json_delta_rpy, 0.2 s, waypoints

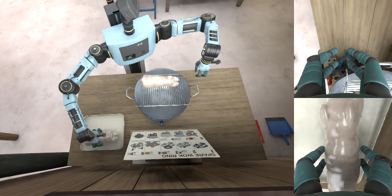R 512 -479 790, 0 0 -100, 98 -22 0, 83, tips 18 -50 131, 19 50 132, -19 49 131, -19 -51 132. L 402 348 1006, 0 0 -100, 93 -36 0, 22, tips 19 19 131, 19 -19 131, -19 -19 131, -19 19 131. Base. Camera 739 -120 1831, -35 8 -93, 37 93 -5

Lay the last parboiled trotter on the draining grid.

{"right": {"position": {"x": 0.1, "y": 0.4, "z": -7.6}, "rotation": {"roll": 0.0, "pitch": -0.1, "yaw": 0.0}, "grip": 0.57, "thumb": {"thumb_x": 0.0, "thumb_y": 11.0, "thumb_z": 0.0}, "index": {"index_x": 0.0, "index_y": -11.0, "index_z": 0.0}, "middle": {"middle_x": 0.0, "middle_y": -12.0, "middle_z": 0.0}, "ring": {"ring_x": 0.0, "ring_y": 11.0, "ring_z": 0.0}}, "left": {"position": {"x": 0.0, "y": -0.1, "z": 0.1}, "index": {"index_x": 0.0, "index_y": -0.1, "index_z": 0.0}, "middle": {"middle_x": 0.0, "middle_y": -0.1, "middle_z": -0.1}, "ring": {"ring_x": 0.0, "ring_y": -0.7, "ring_z": -0.4}}, "base": {"forward": -0.1, "left": -0.1, "turn_left": 0.0}}
